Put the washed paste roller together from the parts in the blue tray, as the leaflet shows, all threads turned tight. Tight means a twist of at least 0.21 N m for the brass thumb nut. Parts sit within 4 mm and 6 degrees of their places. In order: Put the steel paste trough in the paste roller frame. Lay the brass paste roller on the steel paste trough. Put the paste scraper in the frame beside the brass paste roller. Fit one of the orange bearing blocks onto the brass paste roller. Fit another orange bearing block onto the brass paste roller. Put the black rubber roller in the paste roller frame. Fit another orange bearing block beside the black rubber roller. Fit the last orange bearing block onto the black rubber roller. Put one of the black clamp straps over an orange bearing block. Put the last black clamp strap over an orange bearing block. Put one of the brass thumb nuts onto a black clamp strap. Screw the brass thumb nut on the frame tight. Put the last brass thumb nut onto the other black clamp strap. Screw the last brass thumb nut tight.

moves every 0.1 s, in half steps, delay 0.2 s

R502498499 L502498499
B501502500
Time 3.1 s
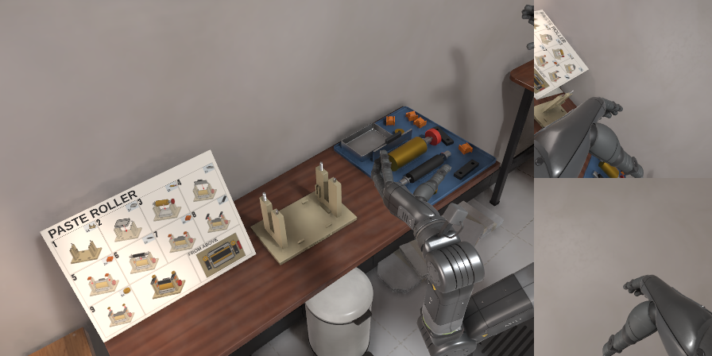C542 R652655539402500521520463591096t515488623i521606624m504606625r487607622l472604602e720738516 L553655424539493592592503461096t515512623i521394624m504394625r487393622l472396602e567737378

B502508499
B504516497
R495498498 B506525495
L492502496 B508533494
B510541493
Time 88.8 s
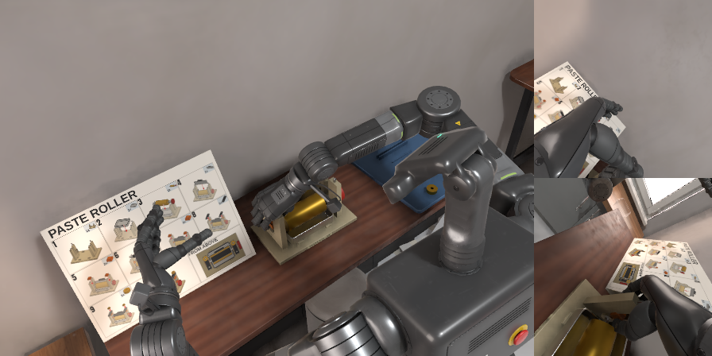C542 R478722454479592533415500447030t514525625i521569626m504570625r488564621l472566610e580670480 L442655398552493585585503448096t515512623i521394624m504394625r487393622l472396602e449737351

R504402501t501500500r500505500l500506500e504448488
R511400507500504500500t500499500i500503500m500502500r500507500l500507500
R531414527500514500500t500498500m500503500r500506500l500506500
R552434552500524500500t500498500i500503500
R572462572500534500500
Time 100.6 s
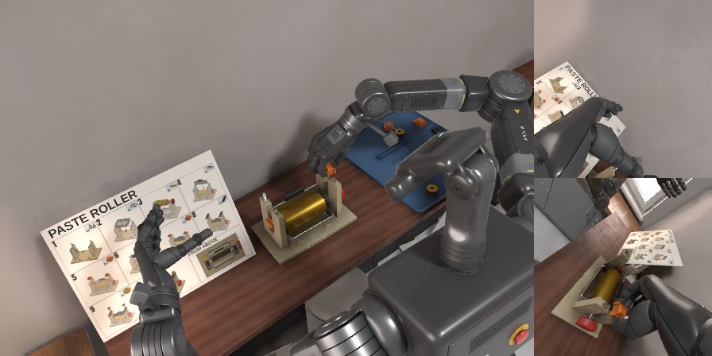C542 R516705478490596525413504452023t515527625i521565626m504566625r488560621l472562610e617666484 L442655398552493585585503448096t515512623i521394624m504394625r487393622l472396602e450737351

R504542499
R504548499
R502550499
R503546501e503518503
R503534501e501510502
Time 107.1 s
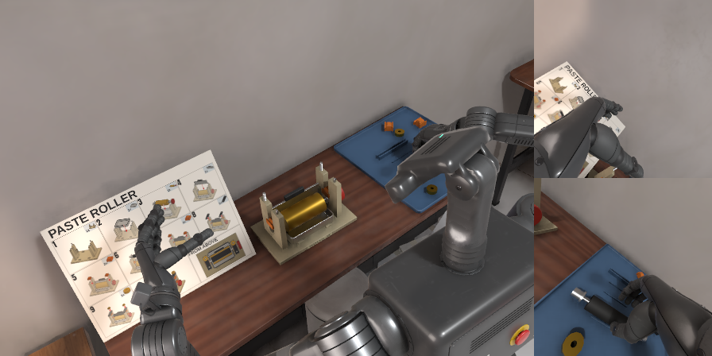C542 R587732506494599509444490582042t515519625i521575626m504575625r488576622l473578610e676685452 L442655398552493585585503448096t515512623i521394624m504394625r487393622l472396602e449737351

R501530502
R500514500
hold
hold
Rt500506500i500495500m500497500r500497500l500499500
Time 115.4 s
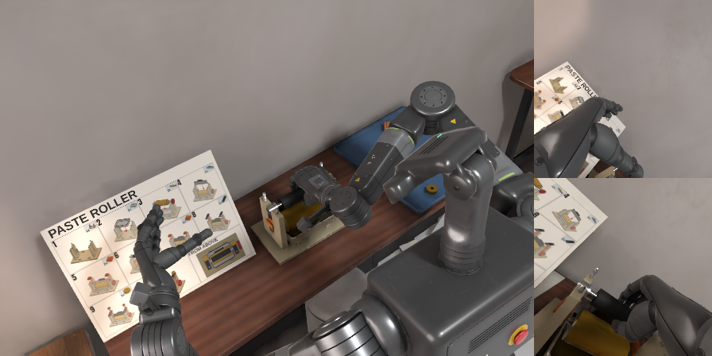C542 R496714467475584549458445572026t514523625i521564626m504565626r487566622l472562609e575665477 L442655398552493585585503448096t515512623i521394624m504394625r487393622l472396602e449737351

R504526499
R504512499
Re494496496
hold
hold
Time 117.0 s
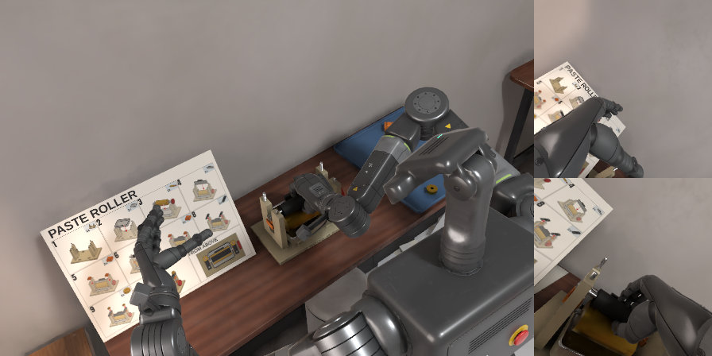C542 R496720466475584548458446573038t514518624i521570625m504572625r487573622l472570609e573668477 L442655398552493585585503448096t515512623i521394624m504394625r487393622l472396602e449737351

R501492504t500504500i500508501m501502501
R501480504i500508501
R501456504i500508501
R503430501i500499500
R509410507502498499500t500501500i500496500m500498500r500498500l500498500e531448498 Le501500502
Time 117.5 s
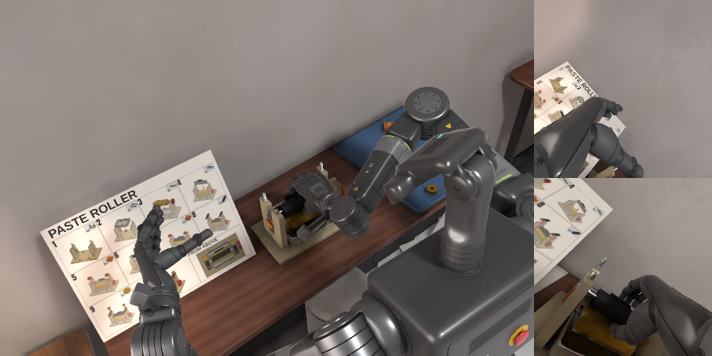C542 R496718467475584549458445573044t515518624i521579625m504575626r487576622l473578609e574666477 L442655398552493585585503448096t515512623i521394624m504394625r487393622l472396602e449737351

R523406522501494496500t500501500i500495500e553440500
R539420545500490489500t500501500i500500501m500499499
R561444570499484485500t500506499i500499500m500498499
R573468587500480481500t500502500i500498500m499500500
R580480595500478481500t500503499m500499500e646504518
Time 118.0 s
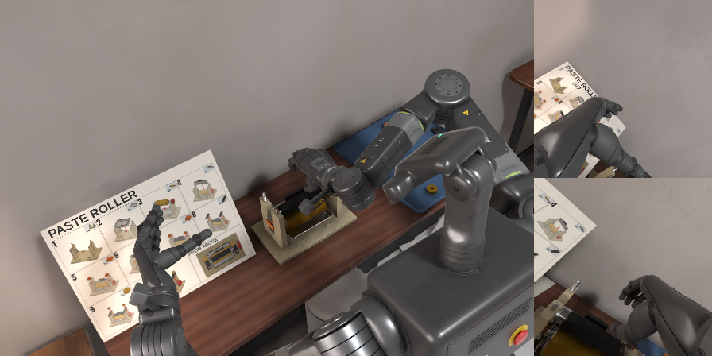C542 R501699472477585548452447570042t515519624i521577626m505574625r487574622l473576609e590655479 L442655398552493585585503448096t515512623i521394624m504394625r487393622l472396602e449737351

R580492595499478479500t500507499i500495499m500498500e638510506
R580502593500478481500t500499500i500499500m500501500e633516498
R577514592500478481500t500497501m500501500
R578524593500478481500
R577534592499480479500
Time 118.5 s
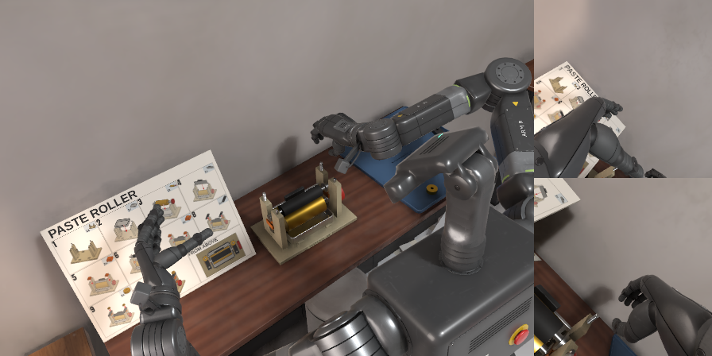C542 R517696492483588544434456561032t515525623i521572625m504572625r487574622l473576609e618657482 L442655398552493585585503448096t515512623i521394624m504394625r487393622l472396602e449737351

R576540590500480481500
R576542588500480481500e565526481
R576546588500480481500e555518481
R573544587500480481500
R571544585500480481500
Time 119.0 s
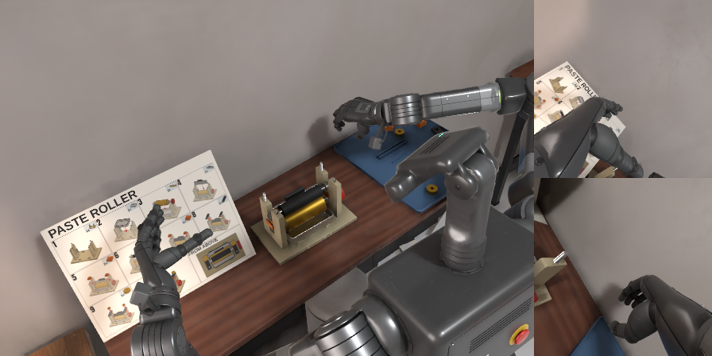C542 R537706517491591541417470547038t515520624i521573625m504573625r487574622l473576609e642666477 L442655398552493585585503448096t515512623i521394624m504394625r487393622l472396602e449737351

R571544587500480481500
R573546587502480480500
R573546587502480480500
R573546587502478480500
R570542583500480481500
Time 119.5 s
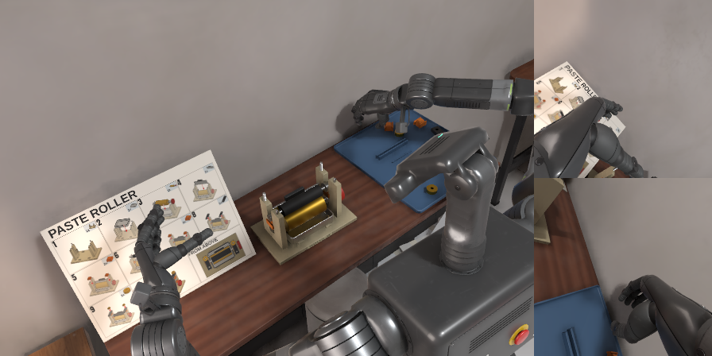C542 R554717538498592540407484533038t515520624i521573625m504573625r487574622l473576609e647671476 L442655398552493585585503448096t515512623i521394624m504394625r487393622l472396602e449737351

R565540577500482483500e478520516
R554532564501484485500
R537522544500488489500
R521512522502492493500
hold
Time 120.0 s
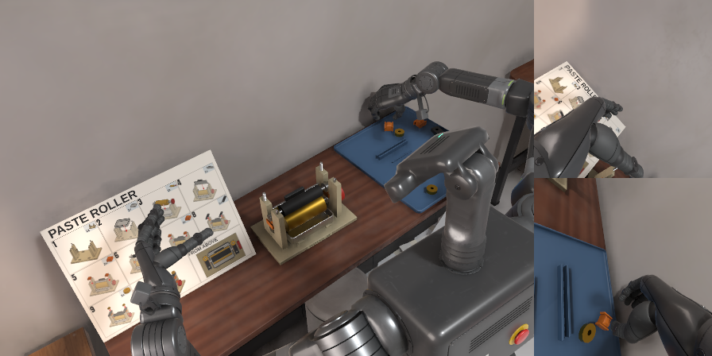C542 R570727556505592540402498519038t515520624i521573625m504573625r487574622l473576609e643676479 L442655398552494585585503448096t515512623i521394624m504394625r487393622l472396602e449737351

hold
hold
hold
hold
hold
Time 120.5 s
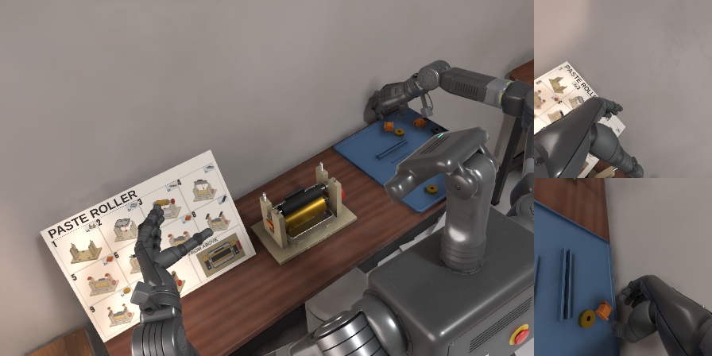C542 R571729558506591540401500516038t515520624i521573625m504573625r487574622l473576609e643676479 L442655398552494585585503448096t515512623i521394624m504394625r487393622l472396602e449737351

R499498498
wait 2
R499510498500502500500
R497522497
R497538497
R499544498
R501540497
R501530497
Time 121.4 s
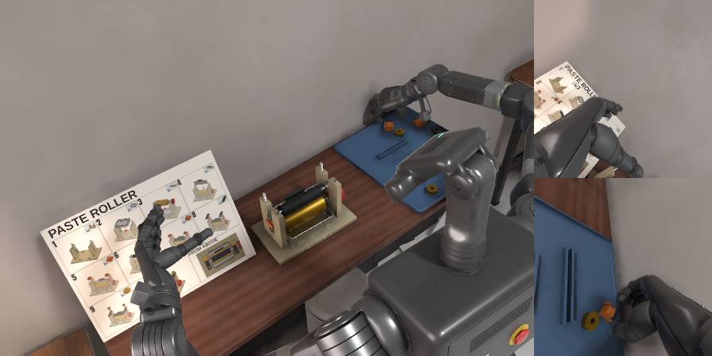C542 R571734558507591540401500517038t515520624i521573625m504573625r487574622l473576609e642679480 L442655398552493585585503448096t515512623i521394624m504394625r487393622l472396602e449737351

hold
R501504497
hold
R502498499498500501500t500505500i500495500m500495500r500495500l500496500
hold
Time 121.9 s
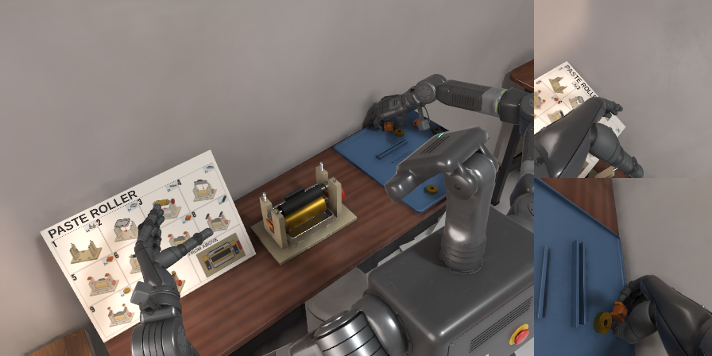C542 R571739558507591540401500517038t515520624i521573625m504573625r487574622l473576609e642681480 L442655398552494585585503448096t515512623i521394624m504394625r487393622l472396602e449737351

Rt500505500i500495500m500495500r500495500l500496500
Rt500505500i500495500m500495500r500495500l500496500
Rt500504500i500495500m500496500r500495500l500495500
Rt500504500i500495500m500495500r500495500l500495500
Rt500503499i500499500m499500500r500495500l500494500
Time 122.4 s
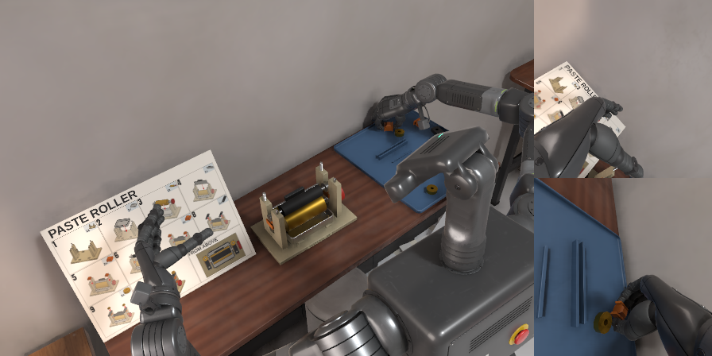C542 R571739558507592539401500517024t515527625i521566626m504566625r487565622l473569609e642681480 L442655398552494585585503448096t515512623i521394624m504394625r487393622l472396602e449737351

Rt500507498i500497499m500500499
Rt500508498
Rt501508498i500495498m500497499r500498500l500498500
hold
hold
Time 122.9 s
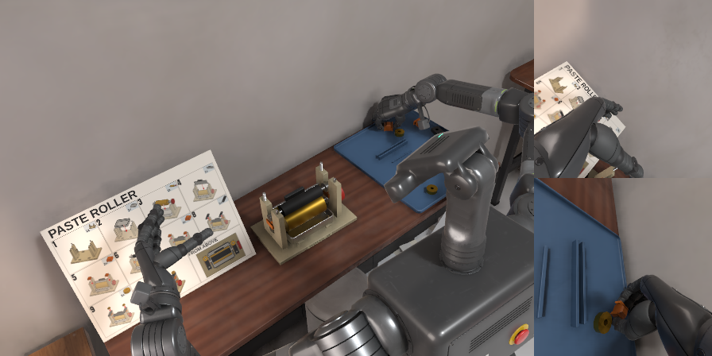C542 R571739558507592539401500517023t515528624i521566626m504567625r487561622l473563609e642681480 L442655398552494585585503448096t515512623i521394624m504394625r487393622l472396602e449737351

R499484498i499495499
R495472493e501482497
R478458474502496499500
R459456451500490500500
R441452430500486500500
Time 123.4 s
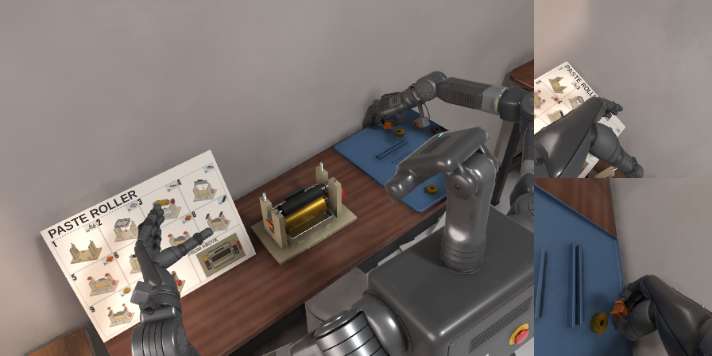C542 R570736558507592539401500517023t515528624i521566625m504566625r487559622l473562609e642680480 L442655398552494585585503448096t515512623i521394624m504394625r487393622l472396602e449737351

R434452422500484500500e502470495
R428450417500482500500
R428450415498482501500
R428450415498482501500
R428452415499482503500e478472504
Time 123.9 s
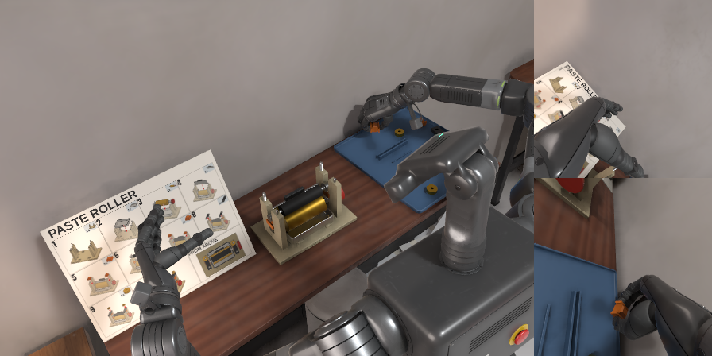C542 R553724538501592540400500503023t515528624i521566625m504566625r487559622l473562609e642672479 L442655398552493585585503448096t515512623i521394624m504394625r487393622l472396602e449737351

R428452417501484502500t499507499e475466502
R428450415500482500500e468466505
R428452415500482500500e466472506
R425448414498482501500e458470506
R428452415498482501500e453464504
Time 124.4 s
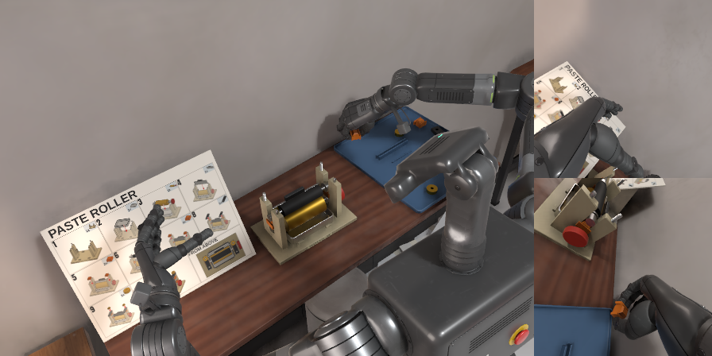C542 R536712518495591540401499489023t514528625i521565625m504566625r487559622l473562609e635664480 L442655398552493585585503448096t515512623i521394624m504394625r487393622l472396602e449737351

R428450417499482503500
R428452415501482502500
R427454413500482500500
R427458413498482501500e436468499
R427466413499482503500e433468496
